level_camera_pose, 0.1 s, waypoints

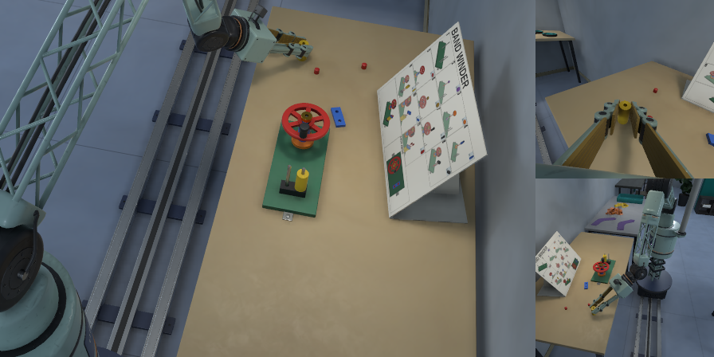R 180 1280 1407, 74 51 43, 50 0 -87, 26. Base. Camera 1331, 5 80 59, 100 -7 0
R545820602574551543550500413026 B500500500

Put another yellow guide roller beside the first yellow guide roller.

R543818601574551543549501413001
